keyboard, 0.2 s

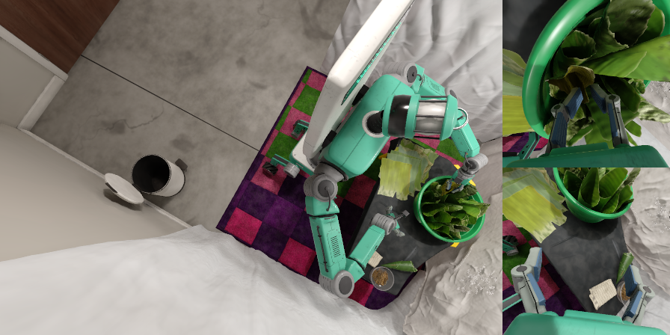R 700 1342 -44, 67 75 4, 25 -18 -95, 116. L 1073 1452 123, 2 85 -53, 59 -44 -67, 16. Base. Camera 1610, -1 99 17, 100 1 0

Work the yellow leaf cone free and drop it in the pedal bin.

L> s2
